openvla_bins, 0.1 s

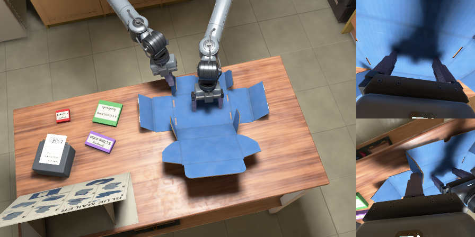R -28 -147 1435, 27 59 76, 96 -19 -19, 0. L 117 -50 1456, 5 60 80, 99 -10 2, 93. Base. Camera 1343, -2 -39 -92

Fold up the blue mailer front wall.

124 122 130 127 123 130 0 128 128 128 128 128 128 254 128 128 128
